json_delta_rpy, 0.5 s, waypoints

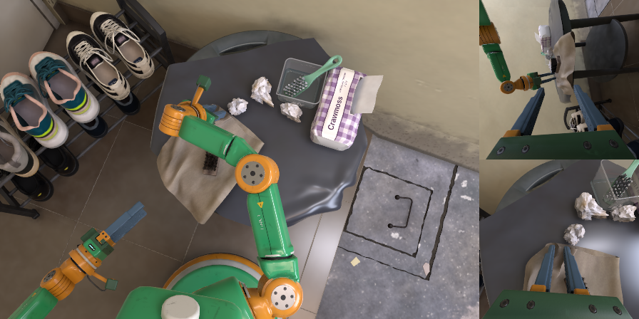R 506 -238 487, 22 -46 -86, -85 -52 6, 18. L 350 28 507, 36 -91 -19, -8 17 -98, 60. Camera 165 -143 1475, 20 -9 -98, -42 -91 0

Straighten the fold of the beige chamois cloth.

{"right": {"position": {"x": -13.0, "y": 14.5, "z": 41.3}, "rotation": {"roll": 0.2, "pitch": -0.2, "yaw": 0.6}, "grip": 0.58}, "left": {"position": {"x": 0.2, "y": 0.1, "z": -0.1}}}
